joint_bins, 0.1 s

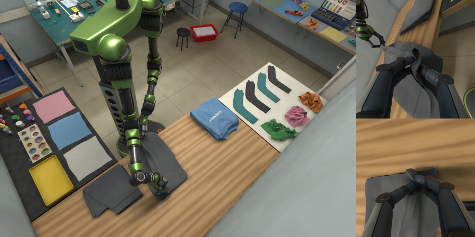R joints 61 8 79 55 -91 53, 433 -570 866, 46 -13 -88, -54 -83 -16, 0, tips 0 -6 142, 12 7 144, -12 8 145. L joints -77 -10 90 25 -51 14, 159 -258 848, 25 -87 -42, -64 18 -75, 0, tips 0 3 141, 12 -9 145, -12 -8 145. Torso joints 728. Base. Camera 525 -842 2160, -10 53 -84, 96 29 7

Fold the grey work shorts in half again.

131 131 119 129 128 122 0 128 128 128 128 128 128 128 128 128 125 131 125 121 125 127 0 128 128 128 128 128 128 128 128 128 128 128 128 128
